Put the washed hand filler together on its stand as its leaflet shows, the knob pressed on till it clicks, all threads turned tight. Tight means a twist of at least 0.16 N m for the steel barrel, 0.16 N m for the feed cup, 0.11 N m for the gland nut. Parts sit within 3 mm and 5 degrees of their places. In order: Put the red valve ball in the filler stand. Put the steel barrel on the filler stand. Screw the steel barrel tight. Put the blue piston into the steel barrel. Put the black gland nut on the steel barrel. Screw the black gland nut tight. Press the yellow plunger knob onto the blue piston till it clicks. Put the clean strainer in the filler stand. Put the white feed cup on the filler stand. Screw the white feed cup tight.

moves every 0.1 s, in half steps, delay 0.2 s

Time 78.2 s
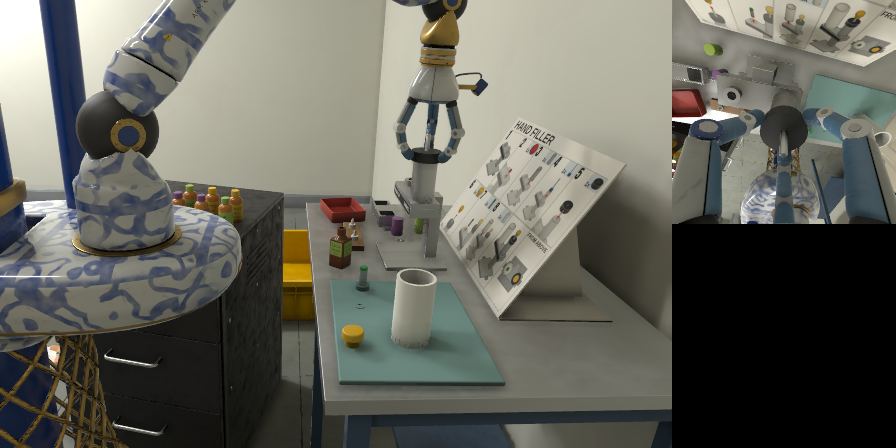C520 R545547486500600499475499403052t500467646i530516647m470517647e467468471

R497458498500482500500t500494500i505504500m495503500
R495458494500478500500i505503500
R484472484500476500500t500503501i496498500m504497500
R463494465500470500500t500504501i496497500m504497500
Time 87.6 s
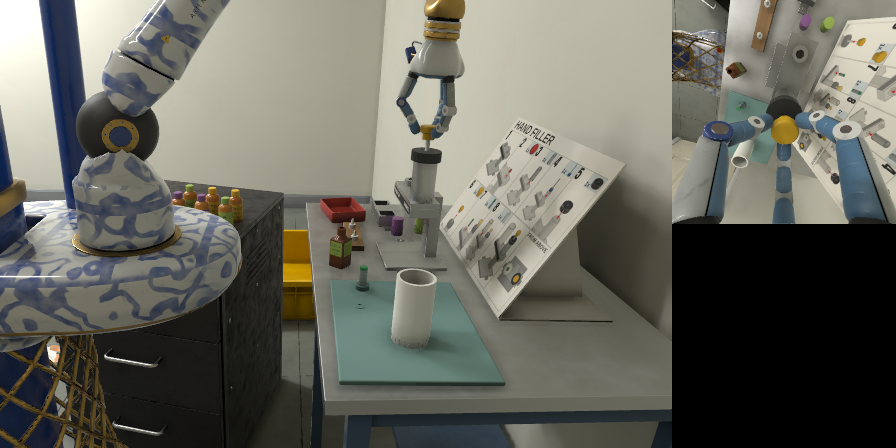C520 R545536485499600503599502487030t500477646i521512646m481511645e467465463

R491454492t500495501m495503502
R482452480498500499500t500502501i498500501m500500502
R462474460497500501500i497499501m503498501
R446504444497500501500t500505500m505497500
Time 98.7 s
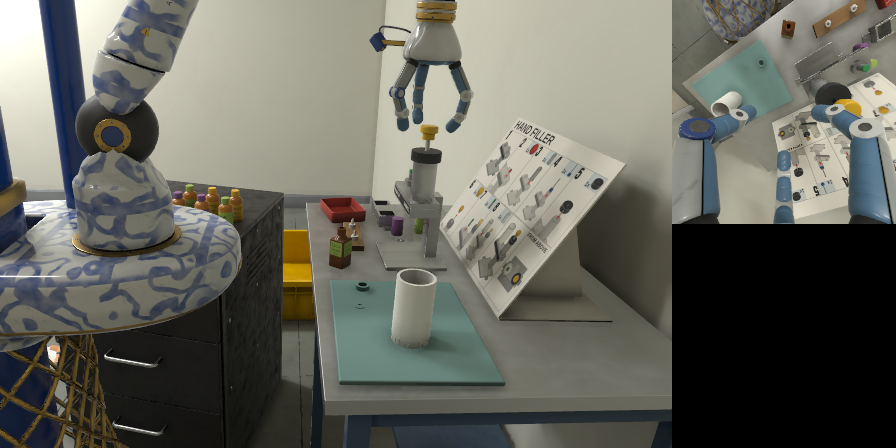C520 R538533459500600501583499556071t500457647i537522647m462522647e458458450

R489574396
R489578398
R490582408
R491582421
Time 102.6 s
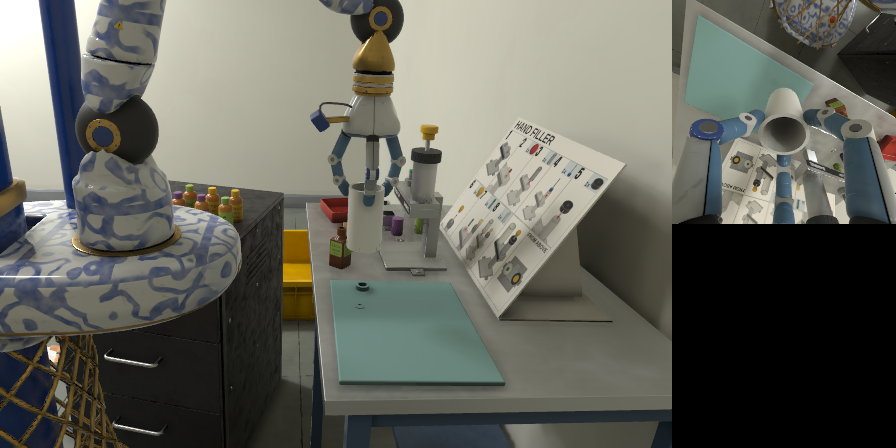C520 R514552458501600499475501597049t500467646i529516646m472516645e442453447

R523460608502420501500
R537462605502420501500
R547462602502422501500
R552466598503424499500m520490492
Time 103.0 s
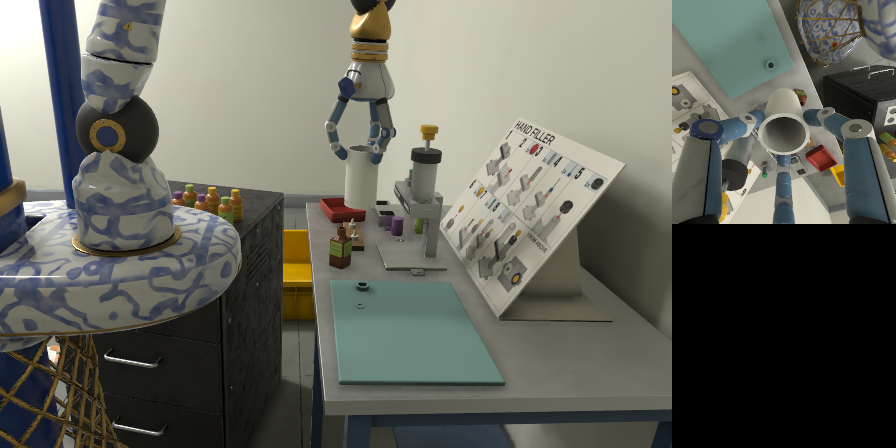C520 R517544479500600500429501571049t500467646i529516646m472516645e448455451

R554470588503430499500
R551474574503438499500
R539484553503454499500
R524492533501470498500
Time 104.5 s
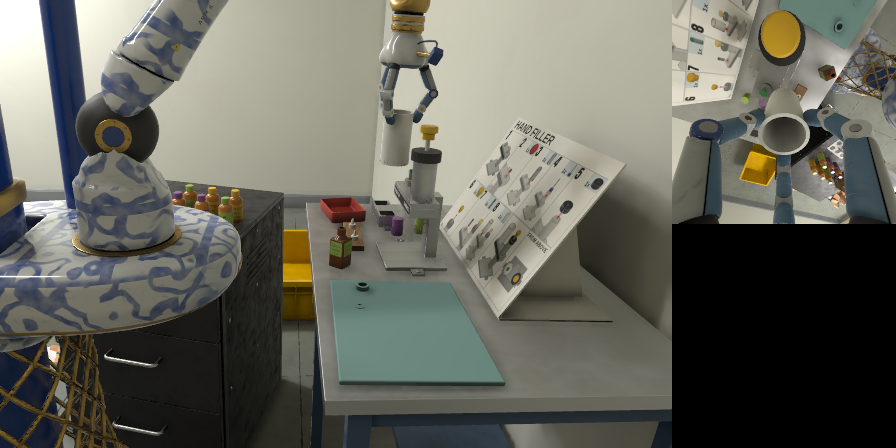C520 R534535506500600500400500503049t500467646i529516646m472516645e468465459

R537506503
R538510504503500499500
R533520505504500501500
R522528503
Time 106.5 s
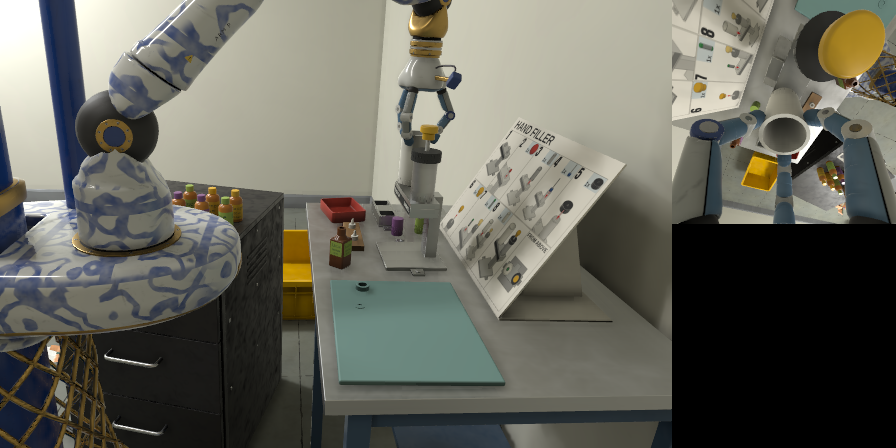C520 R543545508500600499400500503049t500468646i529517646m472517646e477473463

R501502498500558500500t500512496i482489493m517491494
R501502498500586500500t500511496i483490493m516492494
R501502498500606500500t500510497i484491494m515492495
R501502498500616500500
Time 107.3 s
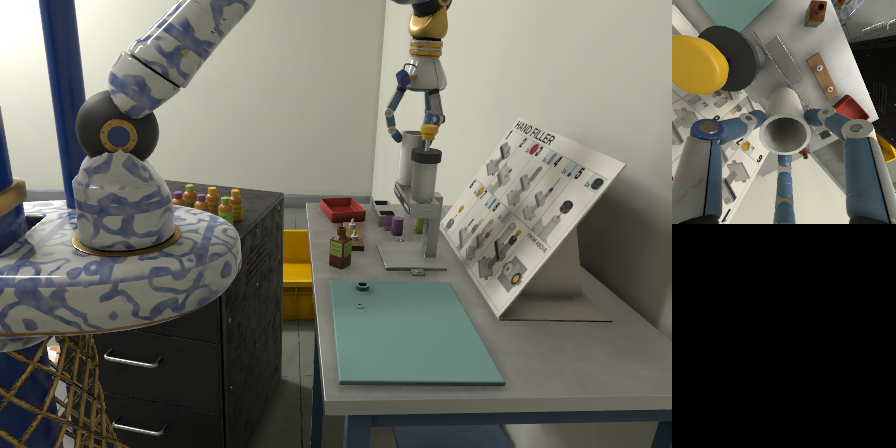C520 R543545508500600500474500597050t500468646i529517646m472517646e474471468

R500502500500616500500i485492495m513493496
R501502498499616502500
R501502498499616502500
R500502500500616500500
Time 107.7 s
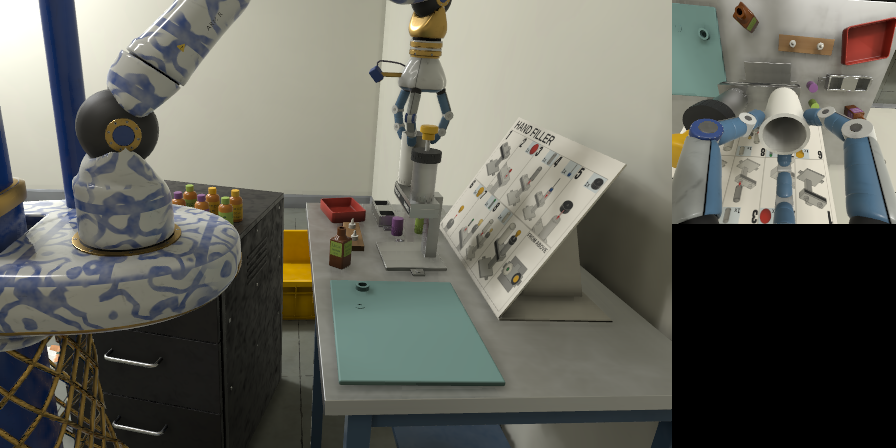C520 R543545508500600500559500581050t500467646i530516646m472517646e472471472

R502502501500616500500
R502502501499616502500
R502502501499616502500i484494494m512493496
R502502501499616502500
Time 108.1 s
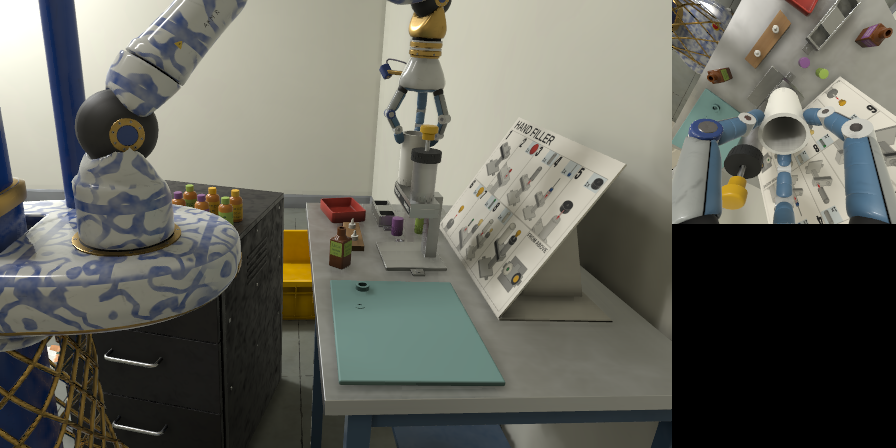C520 R543545508500600500600500505050t500467646i530516646m472517646e470471476

R500502500500616500500
R500502500500616500500
R500502500500616500500e490508525
R502502501499616502500
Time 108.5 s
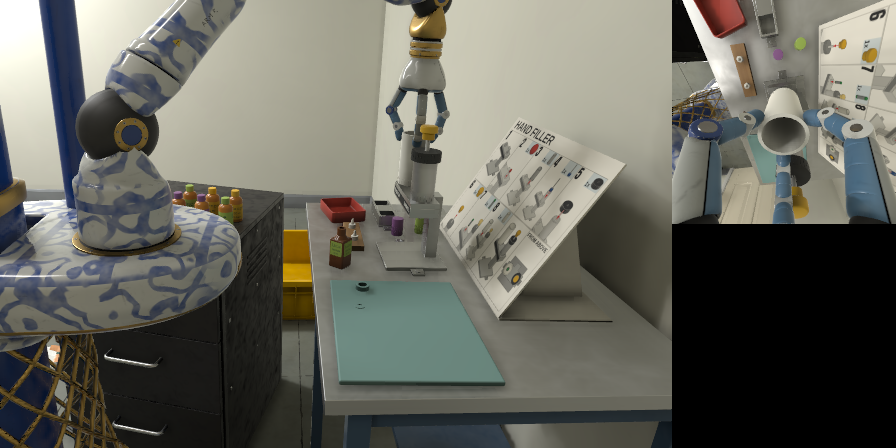C520 R543545508500600500558500419050t500467646i528516645m471516646e468472479

R502502501499612502500t500508498i489495497m510496497
R502502501500594500500t500503499i497498499m504498499
R500502500500566500500t500499500i501500500m501500500
R500502500500510500500t500498500i501500500m499500500
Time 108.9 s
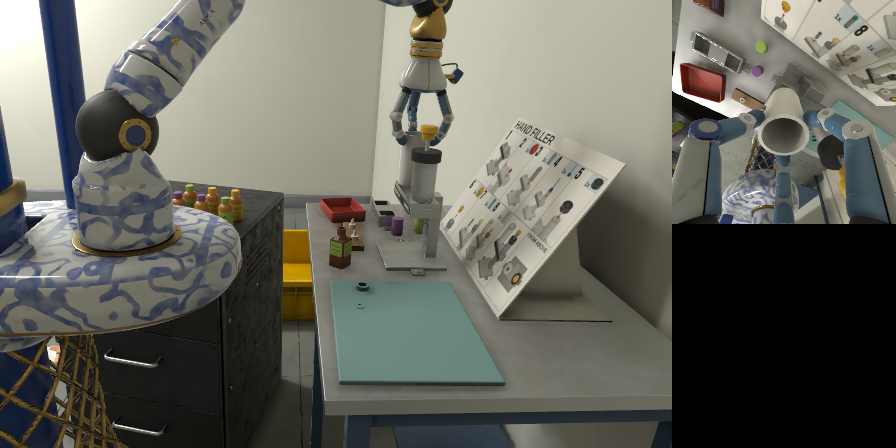C520 R543545508500600500491500400051t500467646i528517645m470516646e467474484

R501502498500456500500t500498500i501501500m499501500
R501502498501416498500t500497500i502501500m498501500
R500500500501394498500t500497500i503501500m498502500
R500498500501386498500
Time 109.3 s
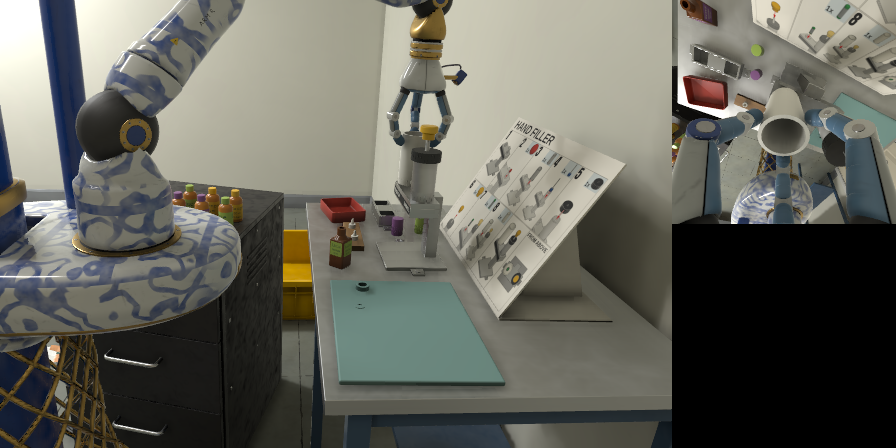C520 R544546508500600500525500403056t500463646i531518646m468517646e467473483

R500498500500384500500
R500498500500384500500t500499500i502501500m499501500
R500498500501384498500t500498501i502501501
R501500498501384498500m499501501
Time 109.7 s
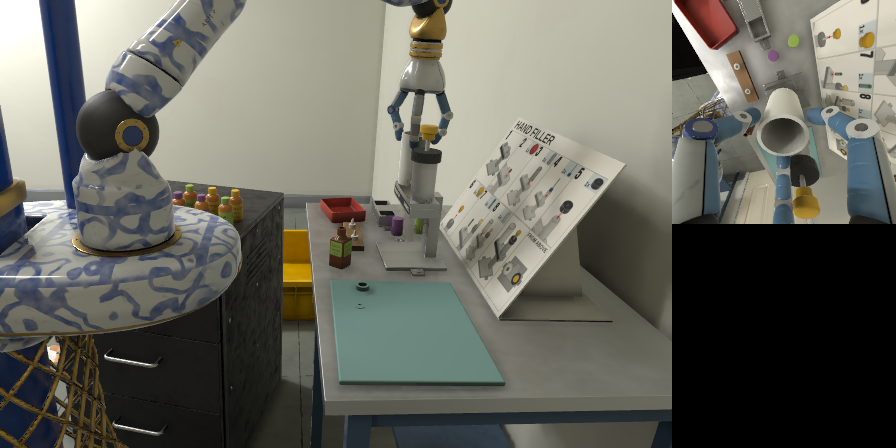C520 R543545508500600500586500448060t500462646i533519646m467518646e469472478

R501500498500384500500
R500500500500384500500
R499500502500384500500m500501500e505498489
R498500499500386500500
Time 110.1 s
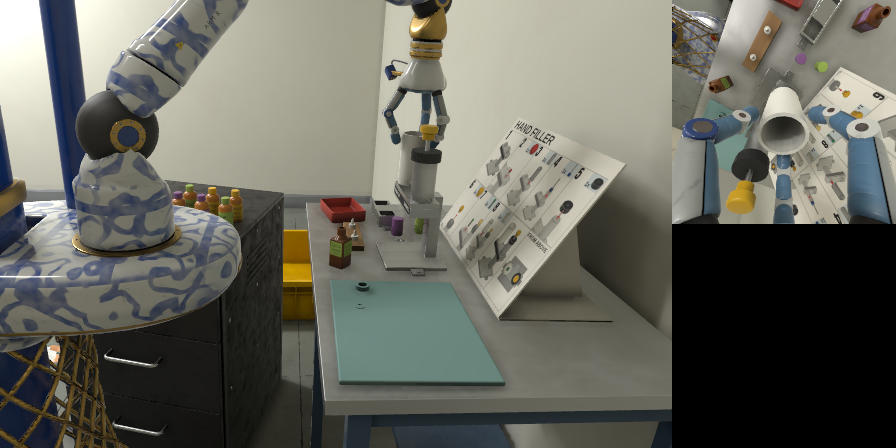C520 R544545508500600500594500534063t500460647i534520647m466519647e471472474

R498500499500386500500
R500498500502384501500
R500498500502384501500
R501500498501384498500
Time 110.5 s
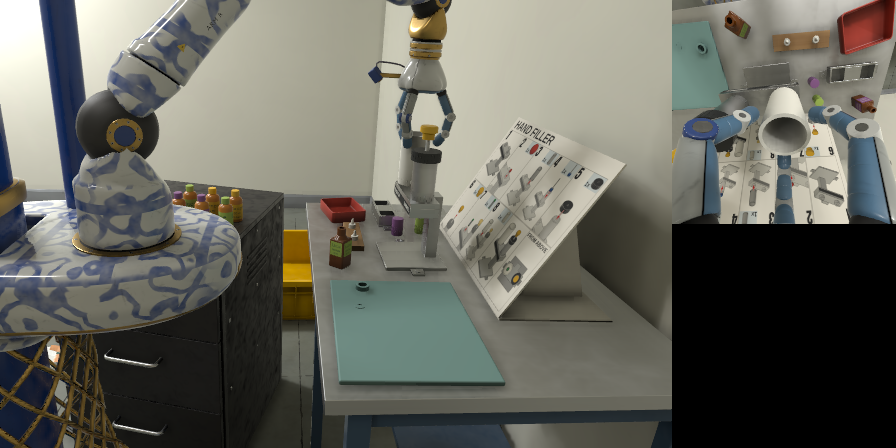C520 R543545508500600500533500594064t500460647i534520647m466520647e472471471

R500500500501384498500
R498500499501386498500
R500500500501384498500
R500498500500384500500
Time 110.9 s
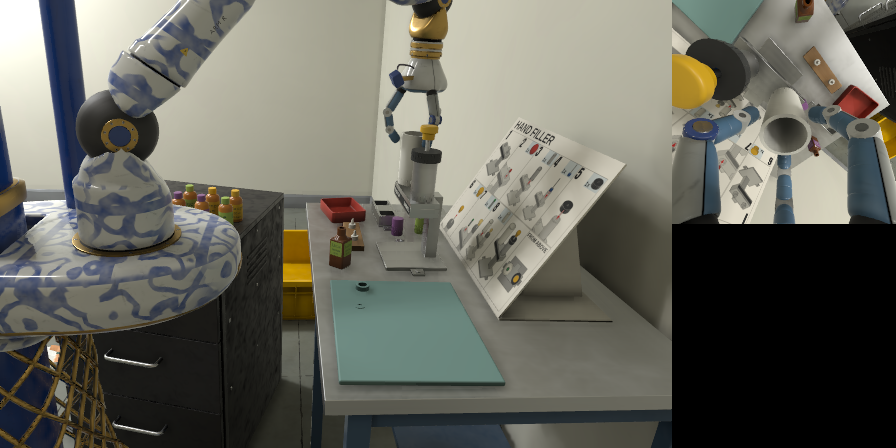C520 R544546508500600500439500579064t500460647i534520647m466520647e474471467

R500500500500388500500t500503500i498499500m502498500
R500500500501406498500t500505500i496498500m504497500
R498498499501434498500t500505500i496498500
R500498500500490500500t500505500i496498500m505497500
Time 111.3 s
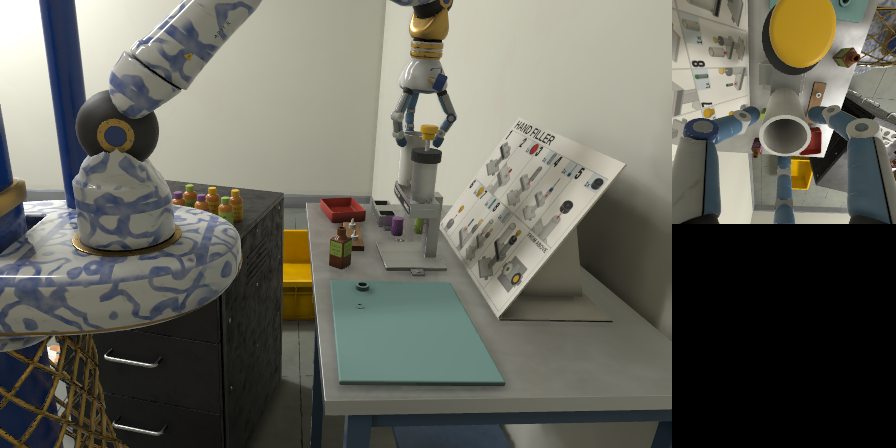C520 R544546508500600500402500520060t500462647i533519647m467519647e477472463

R500500500500544500500t500501500i499499500m501500500
R500500500500584500500t500503499i496498499m505497499
R500500500499606502500t500507498i490495497m510494497e487496523
R500500500499614502500t500512496i484492495m516490494
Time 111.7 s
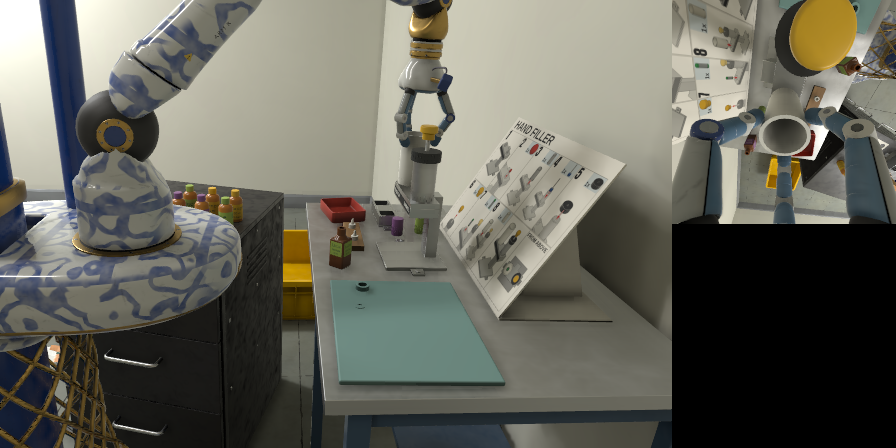C520 R543545508500600500409500542054t500466647i531517647m470518647e476472464

R500500500499616502500i486492495
R501500498500616500500m513491495
R500500500500616500500i486493495
R500500500499616502500m512490495
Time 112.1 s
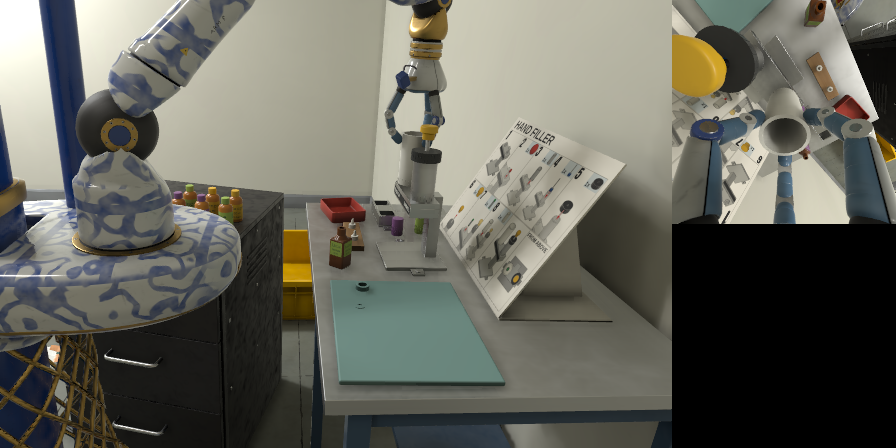C520 R543546508500600500474500597050t500468646i530516646m472518646e473471468

R502500501499616502500
R502500501499616502500
R501500498500616500500
R501500498500616500500
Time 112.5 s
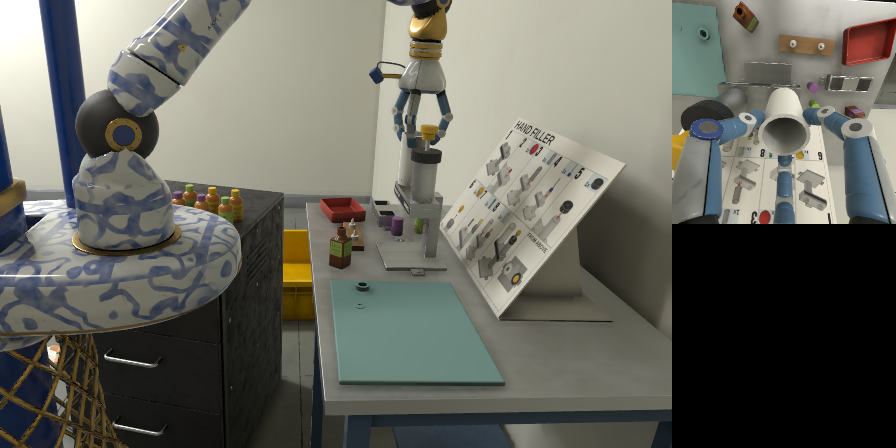C520 R543546508500600500559500581050t500467646i530515646m472517646e472471472

R500500500499616502500
R502500501499616502500
R502500501500616500500
R501500498500616500500i486495496
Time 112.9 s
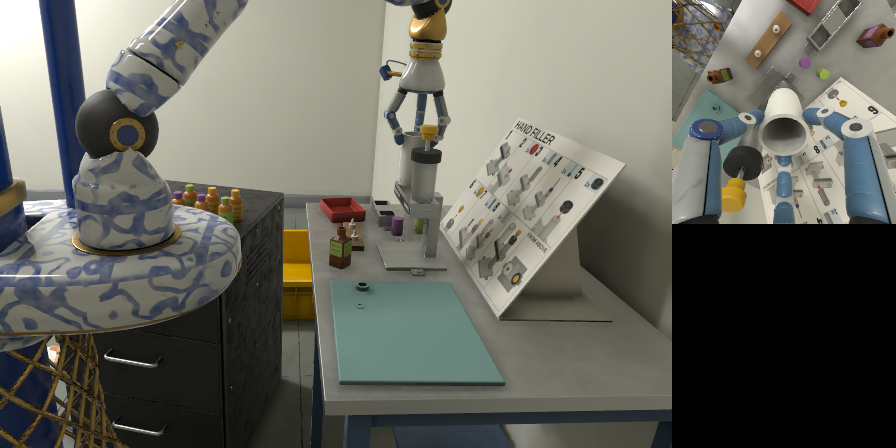C520 R543546508500600500600500505050t500467646i529515646m472517646e470472476

R501500498499616502500
R500500500499616502500e490508525
R500500500500616500500
R500500500500616500500
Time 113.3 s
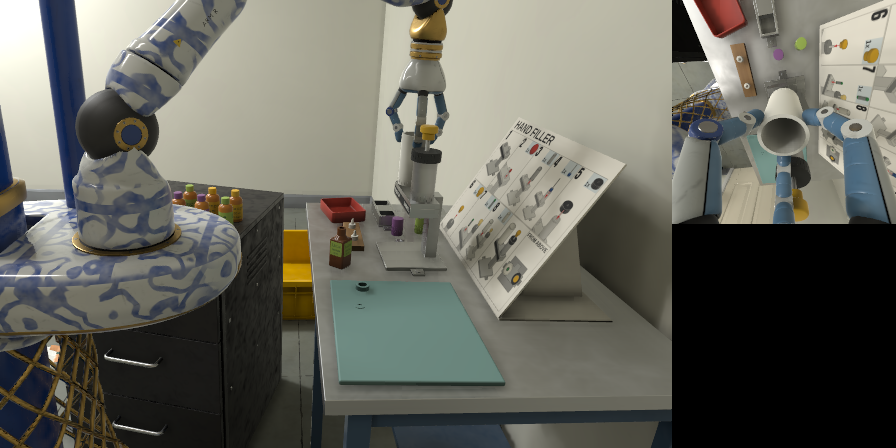C520 R543546508499600500567500426050t500466646i529515646m471516646e468473480

R500500500499612502500t500509498i490496497m510493497
R500500500499594502500t500503499i497498499m504498499
R500500500500570500500t500499500i501500500m500501500
R500500500498538499500t500498500i501500500m499500500
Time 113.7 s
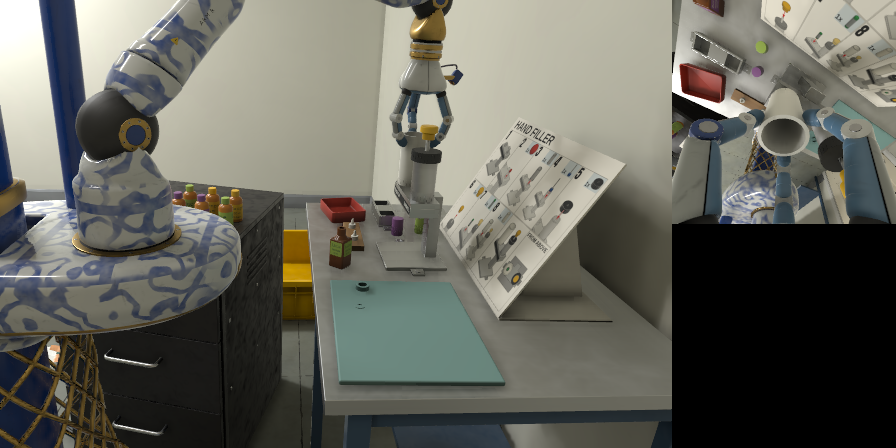C520 R543546508500600500492500400051t500467646i529516646m470517646e467474484

Rt500498500i501501500m499500500
R500500500500502500500t500498500i502502500m498500500
Rt500496500i503502500m497501500
Rt500497500m496501500
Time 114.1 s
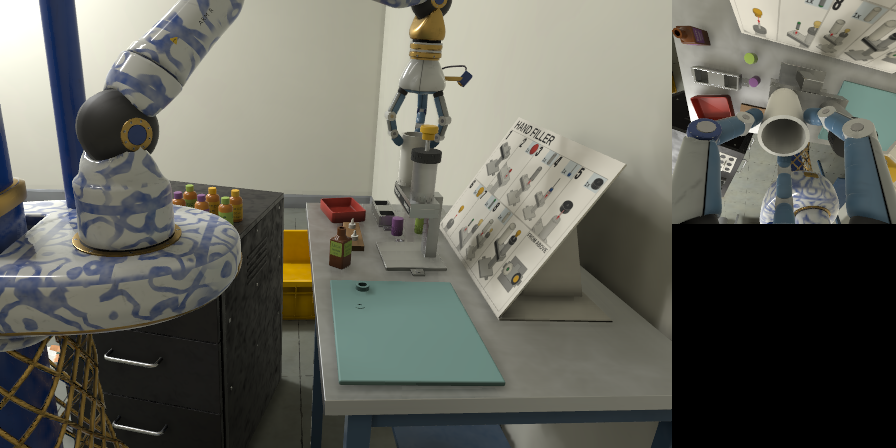C520 R543546508500600500474500403056t500464646i531517646m469518646e466474485

R500500500500494500500i502502500m498501500
R500500500500472500500t500499500i502502500
R500498500500444500500m499501500
R501498498500416500500
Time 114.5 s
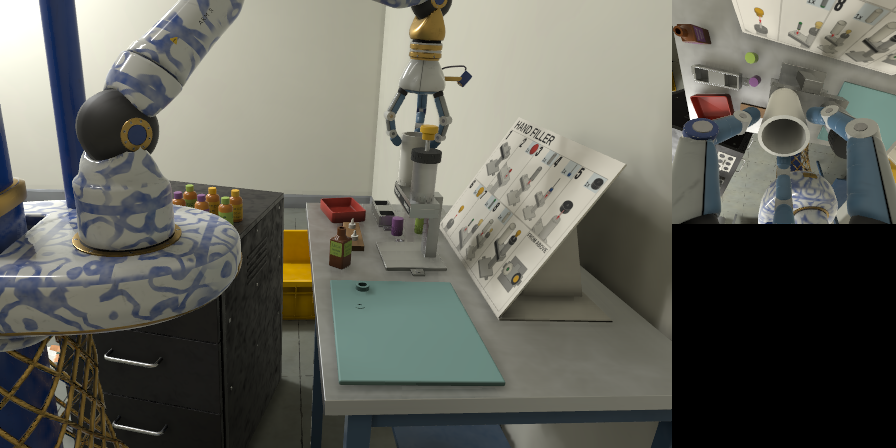C520 R543546508500600500483500401061t500461646i533519646m466519646e466474484

R501498498500396500500t500499500
R500500500501386498500
R500500500501384498500
R499498497500384500500
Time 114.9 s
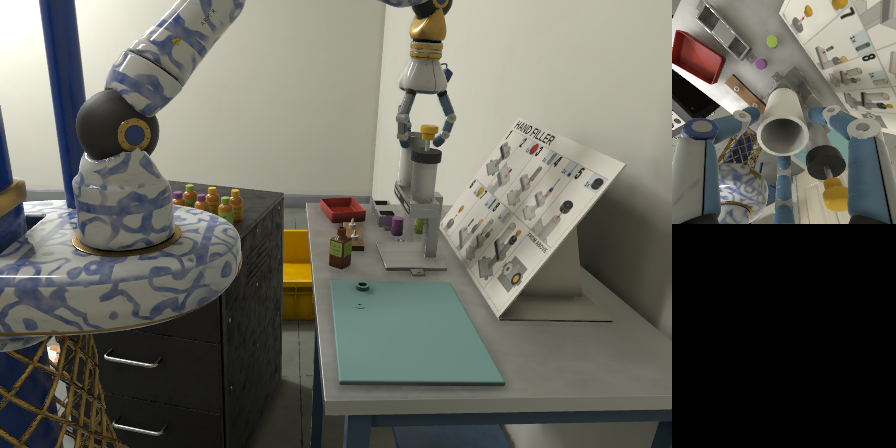C520 R544546508500600500564500423063t500460646i534520646m465520646e468473481

R500498500500384500500
R500500500500384500500
R500500500500384500500e506498487
R501500498502384501500
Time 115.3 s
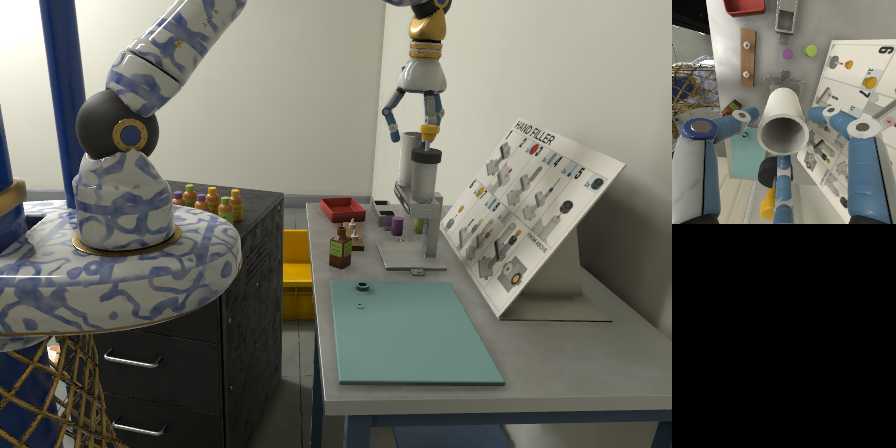C520 R544546508500600499600500490063t500460646i534520646m465520646e470472476

R500500500502384501500
R499500497501386498500
R498498499501386498500
R500498500500384500500
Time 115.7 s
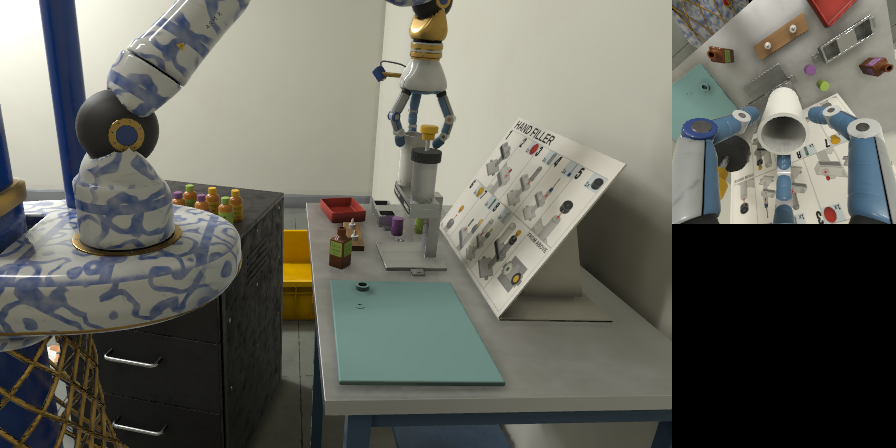C520 R544546508500600500570500571063t500460646i534520646m465520646e471471473

R500500500500384500500
R500500500500384500500
R500498500501384498500
R500500500501384498500
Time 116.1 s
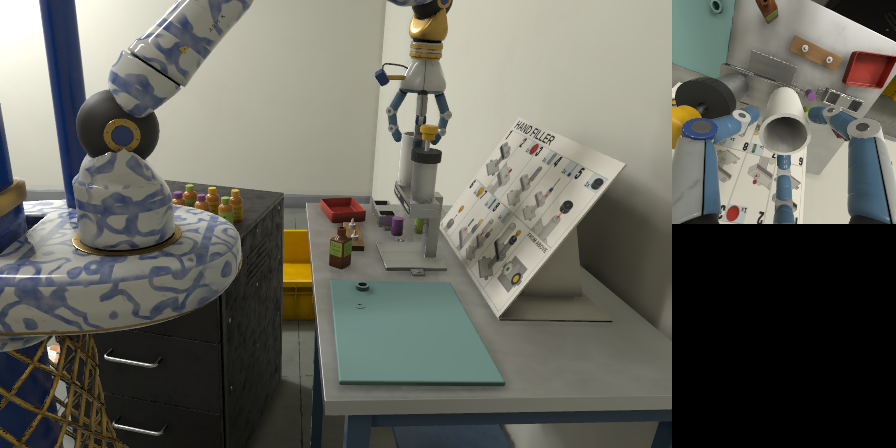C520 R544546508500600500489500599063t500460646i534520646m465520646e474471469

R498500499500386500500
R498500499500386500500
R500500500501388498500t500502500i498499500m502499500e506502487
R500500500501406498500t500504500i496498500m504498500
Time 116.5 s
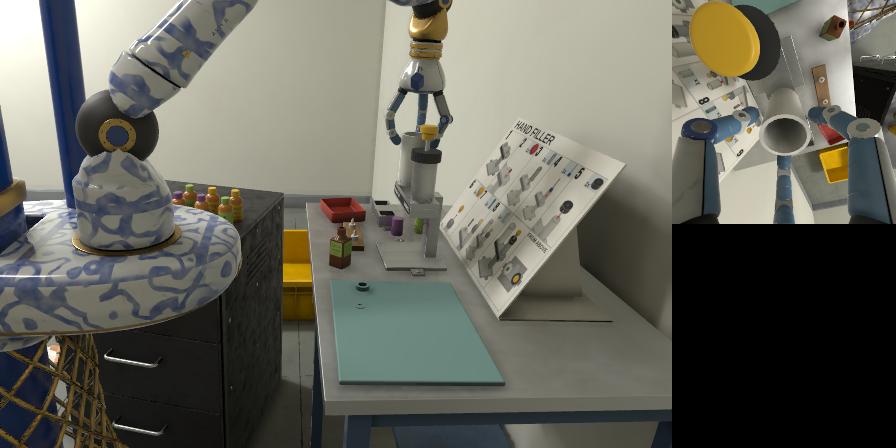C520 R543546508500600500416500555064t500460646i534520646m465520646e476472465

R500498500500434500500t500504500
R501500498500488500500t500504500m504498500
R500500500500544500500t500504500i497498500m504498500
R500498500500584500500t500504500i497498500m499500500
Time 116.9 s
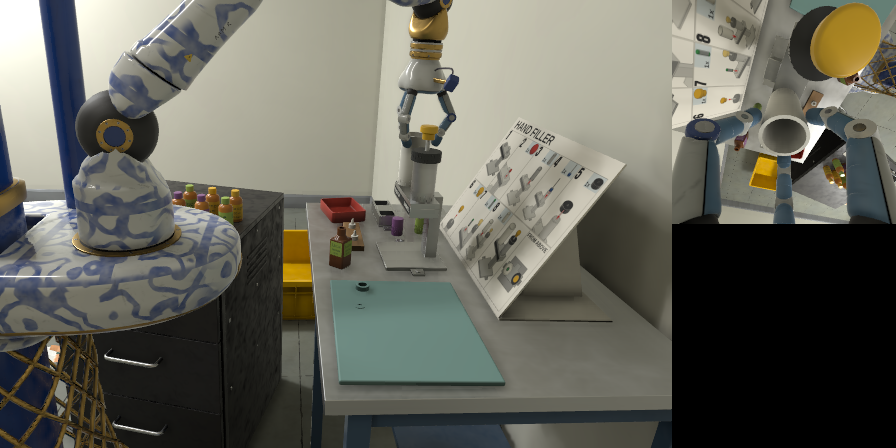C520 R544546508500600500401500512056t500464646i531518646m469518646e477472463

R500500500500606500500t500502500i497498500m503497499
R500500500499614502500t500506498i491496497m509494497
R500500500499616502500t500510497i485493495m515491495
R500500500499618502500i485493495
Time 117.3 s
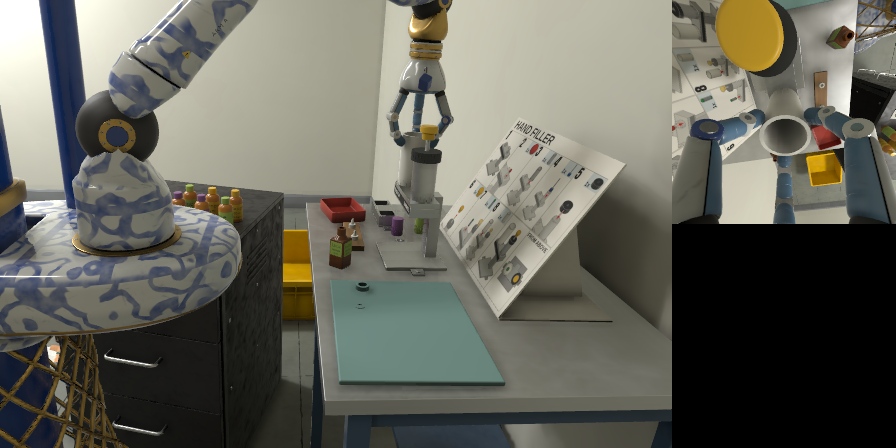C520 R543546508500600500435500576052t500467646i530516646m470518646e475472466

R500500500500616500500
R502500501500616500500
R502500501499616502500
R502500501499616502500t500509497
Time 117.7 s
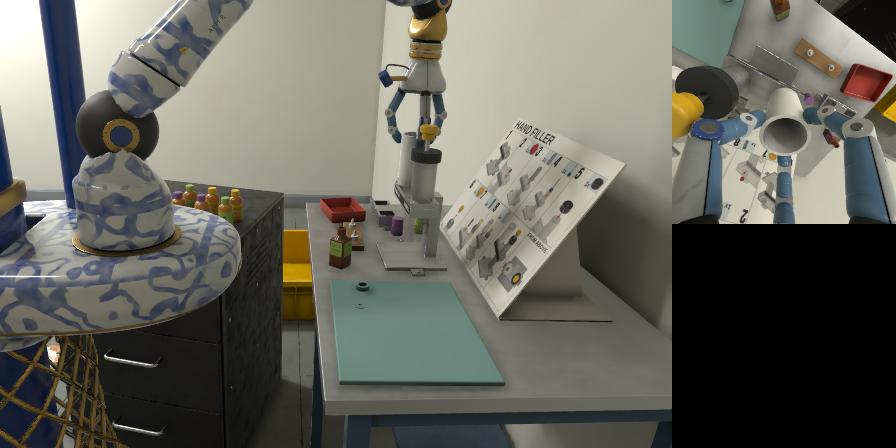C520 R543546508500600500519500598050t500468646i530515646m471517646e473471470

R502500501500616500500
R502500501500616500500e487502523
R503500499499616502500
R503500499499616502500
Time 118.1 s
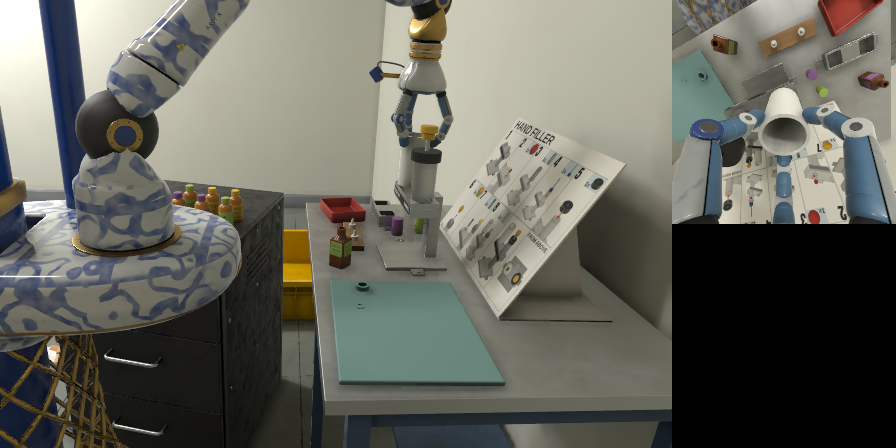C520 R543546508500600500588500547050t500467646i530514646m471516646e471471474

R503500499500616500500
R501500498498616499500
R501500498500616500500
R503500499500616500500
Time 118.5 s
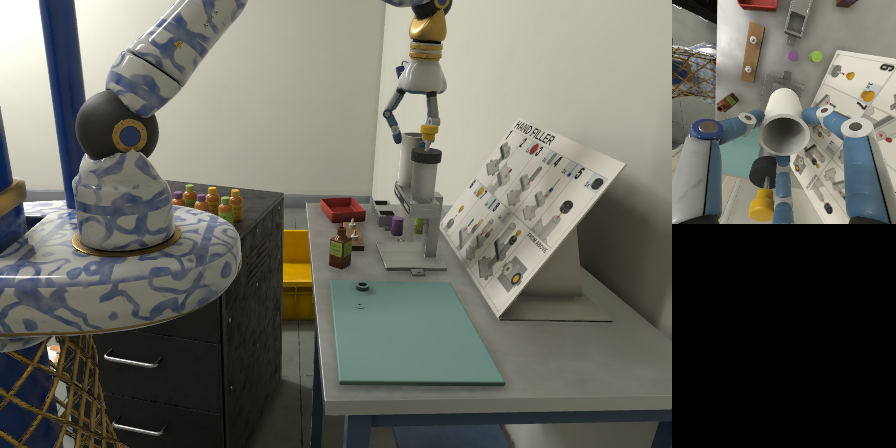C520 R543546508500600500587500452050t500467646i530514646m471516646e469472478

R503500499499616502500
R502500501499616502500
R500500500500612500500t500508497i490497497m510496497
R501500498500594500500t500502499i497499499m504499499
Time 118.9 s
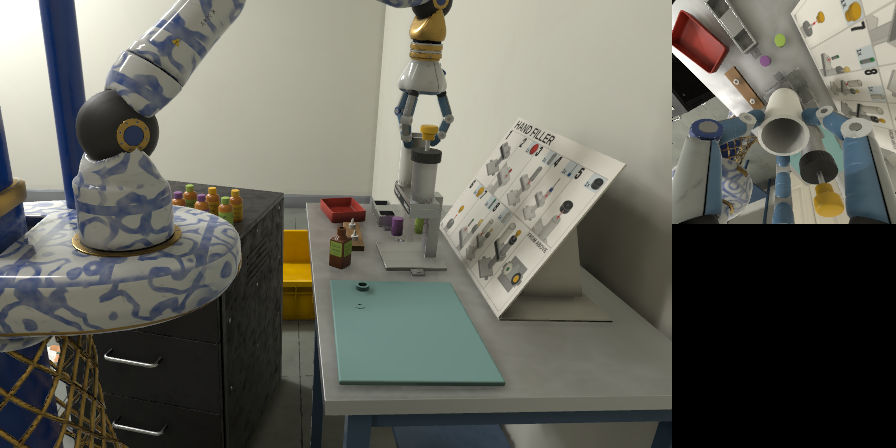C520 R543546508500600500528500404050t500467646i529514646m470516646e467473482

R501500498499564502500t500499500i501500500m501500500
R500500500500510500500t500498500i501500500m499500500
R500500500500458500500t500498500i502501500m499501500
R501500498500418500500t500497500i502501500m499501500e503496492
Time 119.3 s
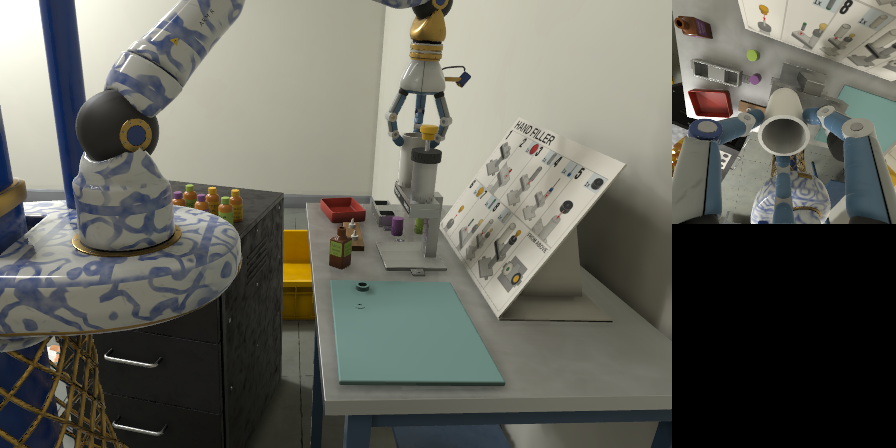C520 R543546508500600500484500401053t500466646i530515646m469516646e467474484

R500500500501394498500t500496500i504501500m498502500
R500498500501384498500t500497500i503501500
R500498500501384498500
R500500500500384500500i501502500m499501500
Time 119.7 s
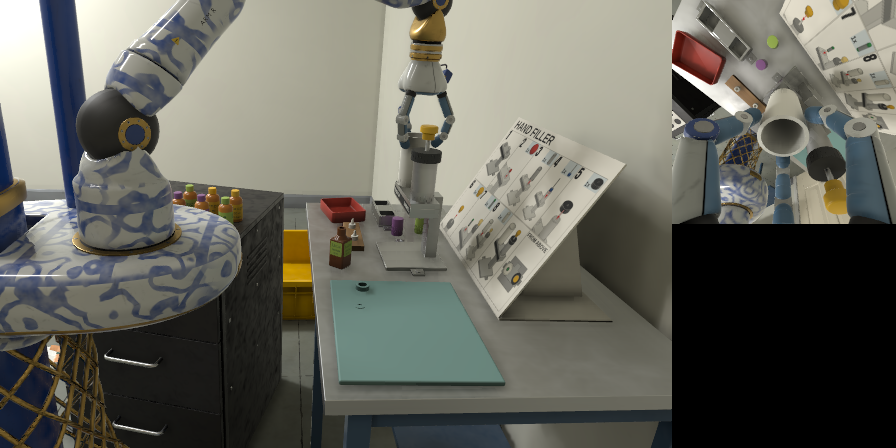C520 R544546508500600500564500423060t500461646i534516646m467518646e468473481

R498500499500384500500i500503500m499501500
R500498500501384498500t500499501i500503501
R500498500501384498500m499501501
R498500499500384500500
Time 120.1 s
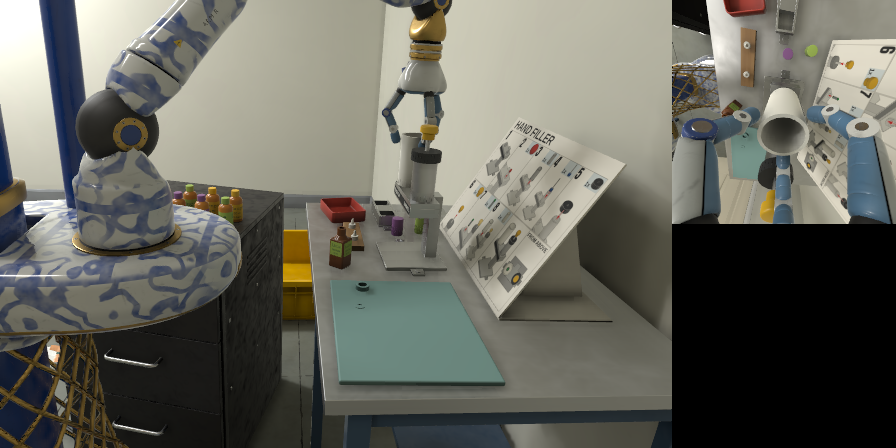C520 R544546508501600500600499501062t500461646i534519646m466519646e469471477

R500500500500386500500m500501500
R500500500500386500500
R501500498500384500500
R501500498500384500500
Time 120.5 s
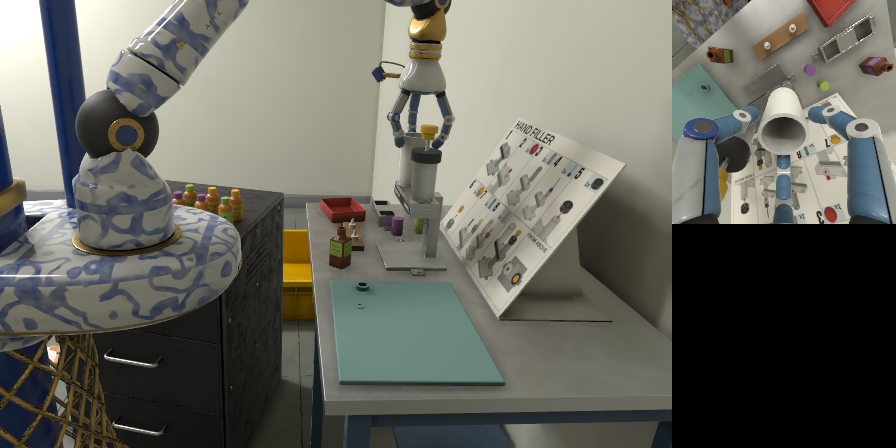C520 R543546508500600500571500571063t500460647i534520647m466520647e471471472

R500500500500384500500
R498500499501384498500e506500487
R498498499503384499500
R500498500500384500500
